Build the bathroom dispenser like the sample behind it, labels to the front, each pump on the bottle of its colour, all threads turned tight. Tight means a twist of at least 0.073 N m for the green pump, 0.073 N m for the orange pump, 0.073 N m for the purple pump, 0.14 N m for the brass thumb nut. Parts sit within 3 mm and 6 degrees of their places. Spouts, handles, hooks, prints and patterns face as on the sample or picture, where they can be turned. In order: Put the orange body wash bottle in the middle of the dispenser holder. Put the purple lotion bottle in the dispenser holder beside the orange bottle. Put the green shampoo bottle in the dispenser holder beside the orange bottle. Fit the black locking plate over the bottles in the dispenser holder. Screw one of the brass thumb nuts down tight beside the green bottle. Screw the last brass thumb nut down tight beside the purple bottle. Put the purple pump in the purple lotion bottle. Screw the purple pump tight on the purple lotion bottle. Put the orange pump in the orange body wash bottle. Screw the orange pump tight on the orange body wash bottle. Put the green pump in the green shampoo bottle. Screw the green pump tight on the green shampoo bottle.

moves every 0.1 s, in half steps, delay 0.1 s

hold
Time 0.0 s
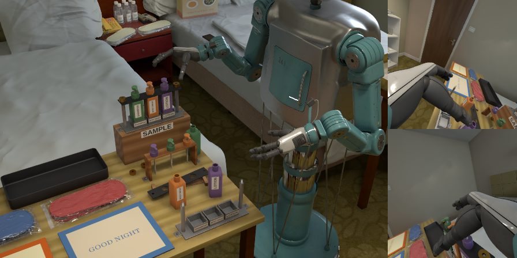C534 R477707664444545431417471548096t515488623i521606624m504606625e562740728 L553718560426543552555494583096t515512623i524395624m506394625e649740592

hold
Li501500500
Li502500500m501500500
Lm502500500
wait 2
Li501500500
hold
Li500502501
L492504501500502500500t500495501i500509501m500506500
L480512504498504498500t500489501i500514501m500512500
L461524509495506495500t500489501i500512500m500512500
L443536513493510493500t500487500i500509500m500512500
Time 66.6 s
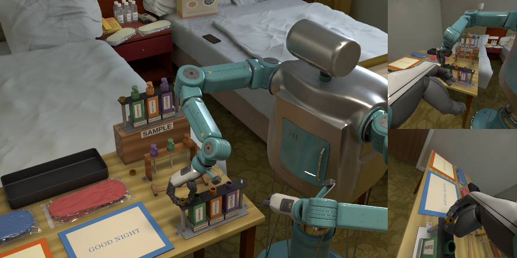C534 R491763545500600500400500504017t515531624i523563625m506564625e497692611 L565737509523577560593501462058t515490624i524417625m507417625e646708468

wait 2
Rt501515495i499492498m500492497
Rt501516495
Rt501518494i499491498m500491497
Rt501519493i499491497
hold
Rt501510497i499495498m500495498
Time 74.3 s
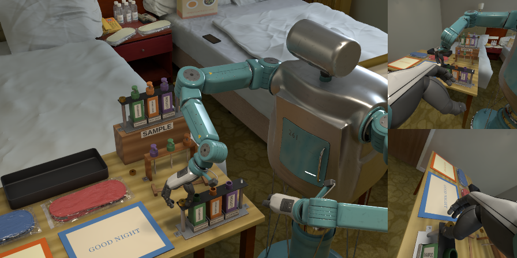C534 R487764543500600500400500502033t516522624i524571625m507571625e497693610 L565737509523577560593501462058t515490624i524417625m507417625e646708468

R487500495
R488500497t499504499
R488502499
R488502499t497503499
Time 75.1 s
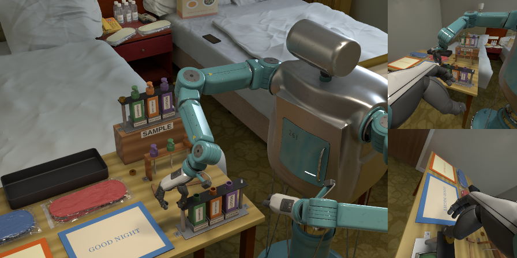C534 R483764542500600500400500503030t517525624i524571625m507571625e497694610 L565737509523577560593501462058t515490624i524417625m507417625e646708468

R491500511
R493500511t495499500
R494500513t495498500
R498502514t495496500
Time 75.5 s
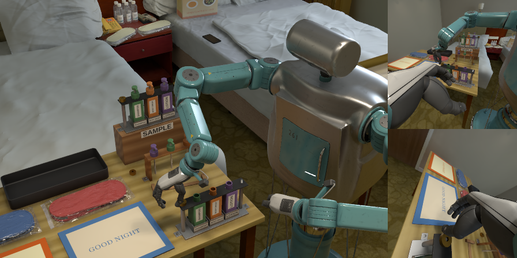C534 R480764544499600500400499503029t516527624i524571625m507571625e496694613 L565737509523577560593501462058t515490624i524417625m507417625e646708468

R500502514
R502502514t496495501
R504502514t497494501e497492510
R508502513t498493501
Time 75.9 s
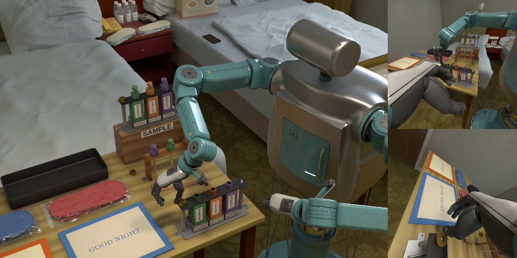C534 R480764547499600500400499503029t513526624i524571625m507571625e495693615 L565737509523577560593501462058t515490624i524417625m507417625e646708468

R509502511
R509502509t500493501
R511502509
R513500506t501493501
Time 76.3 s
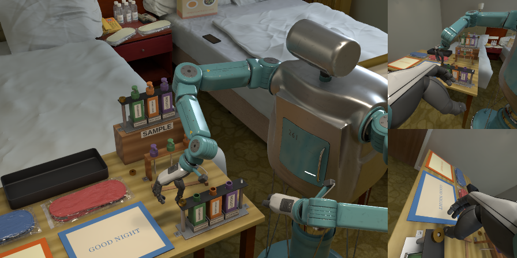C534 R481764549499600500400499503031t512524624i524571625m507571625e495692617 L565737509523577560593501462058t515490624i524417625m507417625e646708468

R515500504t502493500
R514500502t503494500
R516500502t504496500
R516500500
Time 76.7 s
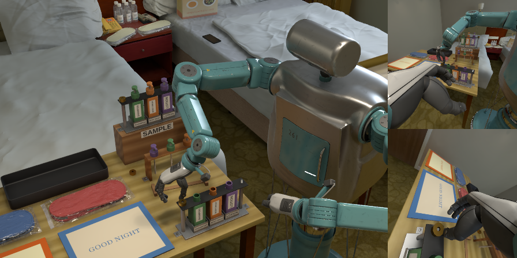C534 R483764550499600501400499503035t512520624i524571625m507571625e495692617 L565737509523577560593501462058t515490624i524417625m507417625e646708468

R514500498t504499500
R513500494t504500500
R511500495t503501500
R511500493t503502500
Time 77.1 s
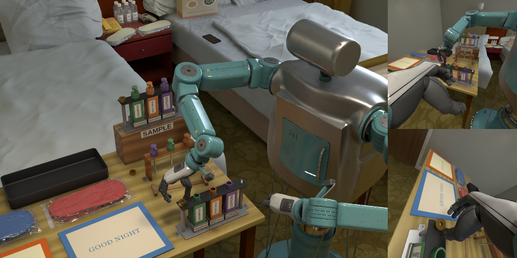C534 R485764550499600500400499502037t514519624i524571625m507571625e495692617 L565737509523577560593501462058t515490624i524417625m507417625e646708468

R509500493t503503500
R507500489
R505500489t502504500
R505500489
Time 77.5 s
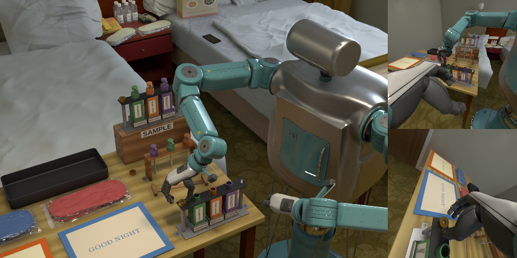C534 R488764548499600500400499502036t516520624i524571625m507571625e496693614 L565737509523577560593501462058t515490624i524417625m507417625e646708468

R503500488t501504500
R501500488t501504500
R499500488
R497500488t501505500
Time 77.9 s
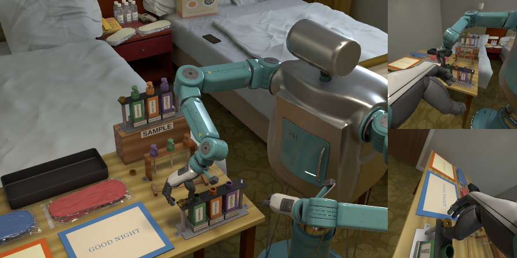C534 R488764546500600501400500503034t516521625i524571625m507571625e496693612 L565737509523577560593501462058t515490624i524417625m507417625e646708468

R495500489
R493500489t500505499
R491500491
R489500491
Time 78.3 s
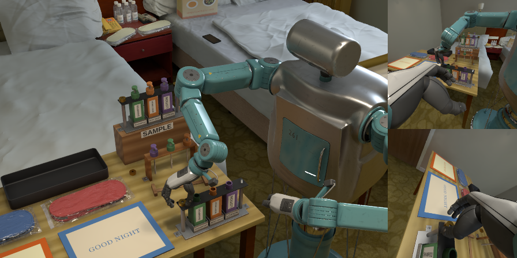C534 R488764544500600500400500502034t516522625i524571625m507571625e497693611 L565737509523577560593501462058t515490624i524417625m507417625e646708468

R487500494
R485500496t499505499e502494498
R486502500t498505499
R488500501t498503499
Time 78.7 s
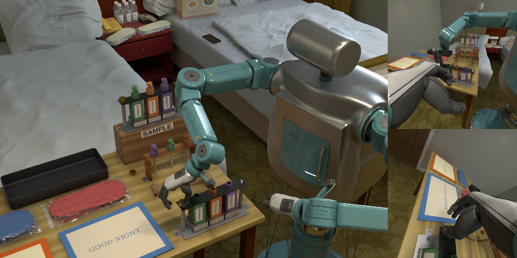C534 R485764542500600500400500503031t517524624i524571625m507571625e497693610 L565737509523577560593501462058t515490624i524417625m507417625e646708468

R488500501
R486500504t497501500
R487500506
R489502509t496500500
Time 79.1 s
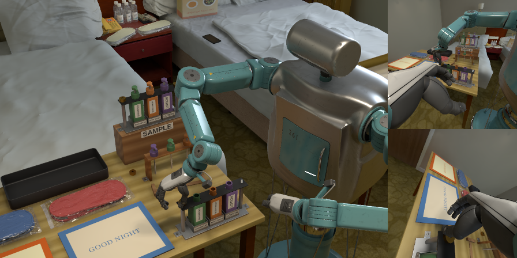C534 R483764542500600500400500503030t517526624i524571625m507571625e497693610 L565737509523577560593501462058t515490624i524417625m507417625e646708468

R491502511t495499500
R492502513500500500500
R494502515t494498500
R500500498t493498500
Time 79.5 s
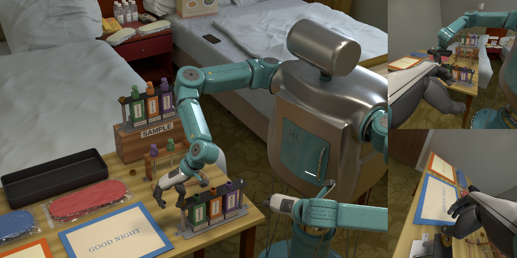C534 R481764543499600500400499503030t518525624i524571625m507571625e496693612 L565737509523577560593501462058t515490624i524417625m507417625e646708468

Rt492498500
Rt492498500
Rt494497500
Rt494496500
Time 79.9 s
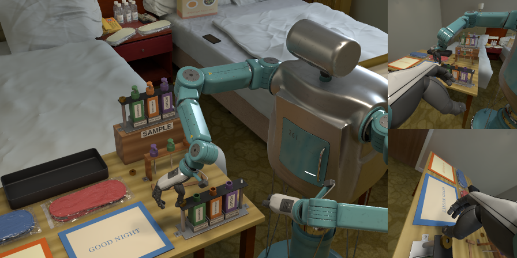C534 R480764543499600500400499503031t515525624i524571625m507571625e497693611 L565737509523577560593501462058t515490624i524417625m507417625e646708468

hold
R502496502t494495500
R504486498
R517478504500498498500
R541480521t496495500
R552494530t499496500
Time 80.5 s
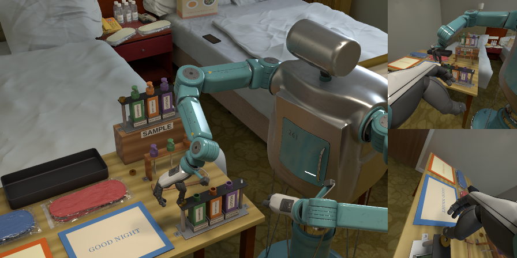C534 R484761544500600500400500502034t510521624i524571625m507571625e496692613 L565737509523577560593501462058t515490624i524417625m507417625e646708469

R541508519t504501500
R525518505t505502500
R510522499
R504520500t502502500e503504492
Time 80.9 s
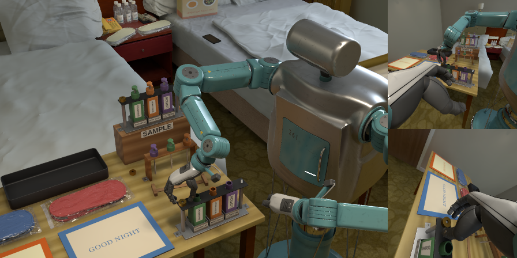C534 R490763546500600500400500502034t514521624i524571625m507571625e496693613 L565737509523577560593501462058t515490624i524417625m507417625e646708469

hold
hold
hold
Rt500504500i500495500m500495500
R500502500t500510500i500490500m500490500
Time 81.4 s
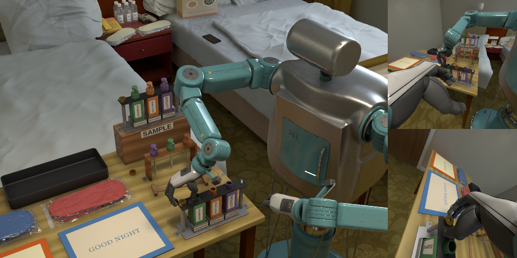C534 R490765546500600500400500502032t515523624i524570625m507570625e496693612 L565737509523577560593501462058t515490624i524417625m507417625e646708469

Rt500503500i500498500m500499500
R500500500t501511497i499495498m500496498
Rt502519494i498491497m499493497
Rt502523492i498488496m499489496
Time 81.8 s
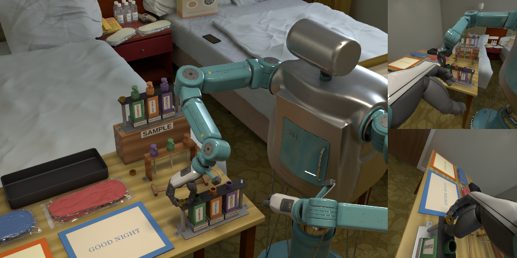C534 R490765546500600500400500502018t515531624i523564625m506564624e496693612 L565737509523577560593501462058t515490624i524417625m507417625e646708469

Rt502518494i499490497m499493497
R498498500500502500500t502514496i499492498m500495499
R498498500500506500500
R498498500500516500500
R498498500500540500500m500495498
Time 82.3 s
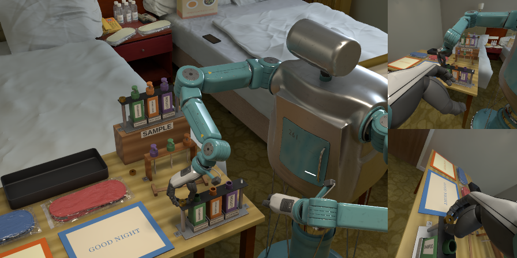C534 R490765546500600500400500505018t514531624i524564625m506563625e497694611 L565737509523577560593501462058t515490624i524417625m507417625e646708469

R500498500500562500500
R500500500500578500500t504518494m500494497
R500500500500586500500t505517495e529520442
R500498500502584500500t507519494i499492498m499492497
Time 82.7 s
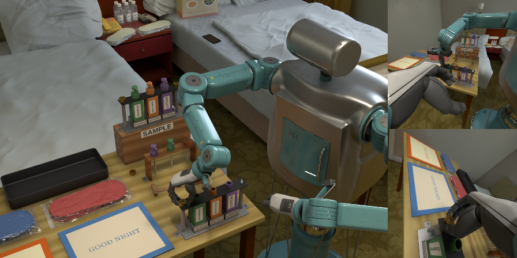C534 R490765546501600499413501549018t512531624i524563625m507563624e501698601 L565737509523577560593501462058t515490624i524417625m507417625e646708469

R498498500502578502500t508521493i498490497m499491496
R500500502502564500500t508522492e526506463
R500500504500550500500m500491496
R500498504500528500500
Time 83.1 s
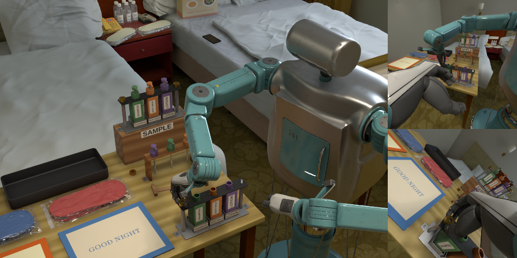C534 R490765546501600500448500585016t512532623i524563625m506562624e506700593 L565737509524577560593501462058t515490624i524417625m507417625e646708468

hold
hold
Rt508521492i498489496m500494498
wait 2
Rt504511497i499494498m500497499
R496498500t499500500i500500501m499500500
Rt500499500i500501500m500501500
Rt501499500i500502500m500502500
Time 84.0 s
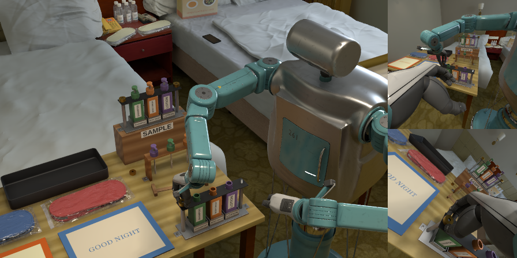C534 R491765546501600500455500589018t511530624i524564626m506562624e507700593 L565737509523577560593501462058t515490624i524417625m507417625e646708468

Rt501499500i500503500m500502500
Rt501498500i500503500m500503500
Rt502494500i500505500m500506501
Rt503494500m500506501
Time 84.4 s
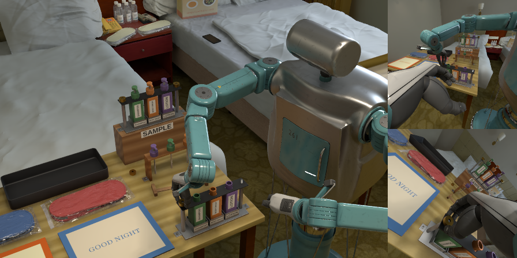C534 R490764546500600500455500589023t512527624i524567625m506565624e507700593 L565737509523577560593501462058t515490624i524417625m507417625e646708468

hold
R500500500500480500500t502499500
R500500500500442500500m500501500e481474526
R500500500500412500500
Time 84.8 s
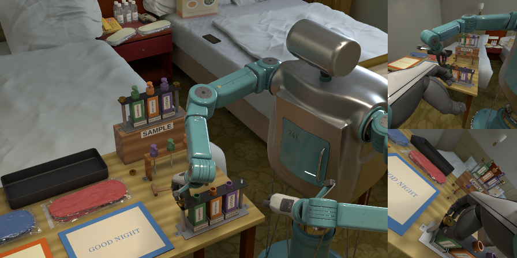C534 R490764546500600500446500584033t515522624i524570625m506570625e505698595 L565737509523577560593501462058t515490624i524417625m507417625e646708468

R500500502500400500500
R500500502500398500500
R500500500500400498500e468468568
R502500500500422498500m500501500
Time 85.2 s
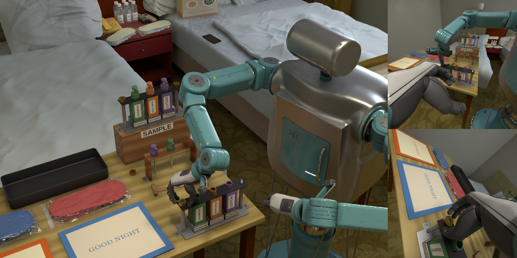C534 R490764546500600501404500529032t515523624i524570625m506570625e498692608 L565737509523577560593501462058t515490624i524417625m507417625e646708468

R502502500500460500500
hold
hold
hold
